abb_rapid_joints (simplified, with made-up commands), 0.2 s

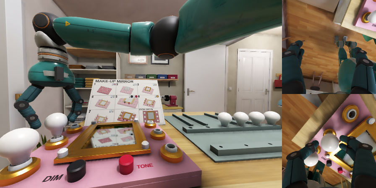R joints 117 20 -71 70 -87 95 -51, 499 100 103, 0 0 -100, 58 -81 0, 53, tips 0 -35 146, 12 35 147, -12 34 147. L joints 27 121 21 127 -52 90 -40, 320 301 218, 0 0 -100, 0 -100 0, 126, tips 0 75 145, 12 -74 147, -12 -74 147. Torso joints 416. Base. Head -20 2. Camera 186 -31 177, 94 -34 -3, -34 -94 0
T_ROB_R: MoveAbsJ [116.7,20.3,-70.5,69.8,-87.1,94.9,-50.7], v10, fine, tool0;
T_ROB_R: g_MoveTo 53.0;
T_ROB_R: Set_thumb [0.0,-35.5,145.9];
T_ROB_R: Set_index [11.5,34.8,146.9];
T_ROB_R: Set_middle [-11.5,34.5,146.6];
T_ROB_L: MoveAbsJ [27.3,120.5,21.3,127.4,-51.9,90.3,-40.1], v10, fine, tool0;
T_ROB_L: g_MoveTo 126.1;
T_ROB_L: Set_thumb [0.0,75.1,145.4];
T_ROB_L: Set_index [11.5,-74.1,146.5];
T_ROB_L: Set_middle [-11.5,-74.1,146.5];
Set_torso [416.0];
Set_base [0.0,0.0,0.0];
Set_head [-19.9,1.6];

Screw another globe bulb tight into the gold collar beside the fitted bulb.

T_ROB_R: MoveAbsJ [116.5,20.3,-70.2,70.1,-87.4,95.3,-78.6], v10, fine, tool0;
T_ROB_R: g_MoveTo 52.8;
T_ROB_R: Set_thumb [0.0,-35.4,145.9];
T_ROB_R: Set_index [11.5,34.7,147.0];
T_ROB_R: Set_middle [-11.5,34.8,146.7];
Set_base [-0.1,-0.1,0.0];
